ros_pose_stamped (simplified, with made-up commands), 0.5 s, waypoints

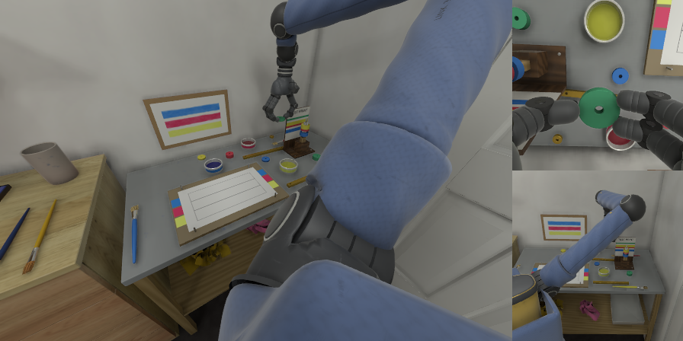R 344 -823 213, 1 1 -100, 57 82 2, 34, tips 0 -30 159, 15 28 160, -15 27 159. Base. Head -63 37. Camera 91 -85 505, 36 -71 -61, -89 -46 0
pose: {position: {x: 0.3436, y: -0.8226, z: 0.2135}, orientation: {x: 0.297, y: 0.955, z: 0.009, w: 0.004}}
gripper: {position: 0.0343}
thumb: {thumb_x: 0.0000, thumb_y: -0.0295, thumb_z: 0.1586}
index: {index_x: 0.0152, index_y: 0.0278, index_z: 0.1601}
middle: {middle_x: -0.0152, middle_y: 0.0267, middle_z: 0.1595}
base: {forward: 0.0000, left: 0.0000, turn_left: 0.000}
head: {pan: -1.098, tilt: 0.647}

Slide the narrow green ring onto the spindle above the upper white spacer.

pose: {position: {x: 0.2671, y: -0.9126, z: 0.2102}, orientation: {x: 0.294, y: 0.956, z: 0.004, w: 0.002}}
gripper: {position: 0.0196}
thumb: {thumb_x: 0.0000, thumb_y: -0.0253, thumb_z: 0.1569}
index: {index_x: 0.0152, index_y: 0.0238, index_z: 0.1588}
middle: {middle_x: -0.0152, middle_y: 0.0241, middle_z: 0.1586}
